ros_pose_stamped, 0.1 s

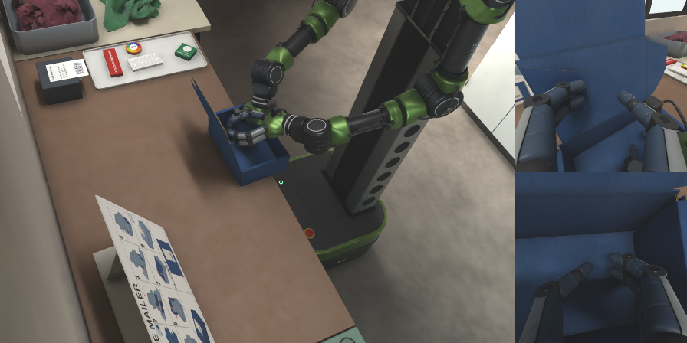R 475 -32 23, 45 -12 -89, 4 -99 15, 23, tips 0 -21 146, 12 19 147, -12 19 146. L 524 41 170, 89 -37 -27, -42 -90 -14, 47, tips 0 33 146, 12 -31 147, -12 -32 146. Base. Camera 967 818 1223, -34 -48 -81, -90 41 14
right_pose: {position: {x: 0.4755, y: -0.0320, z: 0.0234}, orientation: {x: 0.970, y: 0.035, z: 0.230, w: 0.069}}
right_gripper: {position: 0.0226}
right_thumb: {thumb_x: 0.0000, thumb_y: -0.0206, thumb_z: 0.1456}
right_index: {index_x: 0.0115, index_y: 0.0193, index_z: 0.1469}
right_middle: {middle_x: -0.0115, middle_y: 0.0189, middle_z: 0.1465}
left_pose: {position: {x: 0.5245, y: 0.0414, z: 0.1703}, orientation: {x: 0.767, y: -0.216, z: 0.599, w: 0.074}}
left_gripper: {position: 0.0473}
left_thumb: {thumb_x: 0.0000, thumb_y: 0.0329, thumb_z: 0.1457}
left_index: {index_x: 0.0115, index_y: -0.0315, index_z: 0.1466}
left_middle: {middle_x: -0.0115, middle_y: -0.0315, middle_z: 0.1462}
base: {forward: 0.0000, left: 0.0000, turn_left: 0.000}

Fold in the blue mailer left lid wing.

right_pose: {position: {x: 0.4725, y: -0.0343, z: 0.0084}, orientation: {x: 0.971, y: 0.038, z: 0.221, w: 0.080}}
right_gripper: {position: 0.0448}
right_thumb: {thumb_x: 0.0000, thumb_y: -0.0426, thumb_z: 0.1496}
right_index: {index_x: 0.0115, index_y: 0.0189, index_z: 0.1469}
right_middle: {middle_x: -0.0115, middle_y: 0.0191, middle_z: 0.1464}
left_pose: {position: {x: 0.4995, y: 0.0527, z: 0.1746}, orientation: {x: 0.772, y: -0.234, z: 0.582, w: 0.102}}
left_gripper: {position: 0.0480}
left_thumb: {thumb_x: 0.0000, thumb_y: 0.0331, thumb_z: 0.1457}
left_index: {index_x: 0.0115, index_y: -0.0314, index_z: 0.1467}
left_middle: {middle_x: -0.0115, middle_y: -0.0319, middle_z: 0.1468}
base: {forward: -0.0002, left: 0.0001, turn_left: 0.000}
